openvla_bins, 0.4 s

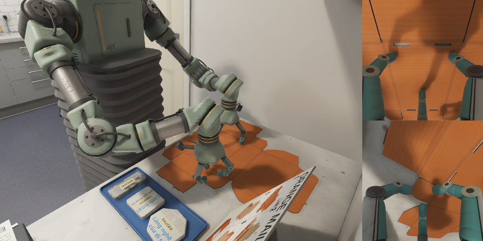R 96 177 715, 11 81 57, 69 -48 55, 43, tips 0 -30 132, 25 15 132, -25 15 132. L 184 79 918, 1 87 49, 97 12 -23, 118, tips 0 67 147, 59 -35 147, -57 -34 147. Base. Camera 538, -1 -87 -49

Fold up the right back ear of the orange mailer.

129 137 135 128 128 128 77 128 128 128 128 128 128 128 128 128 128 128 128 128 128 128 208 128 129 127 128 129 128 127 129 127 128 128 128
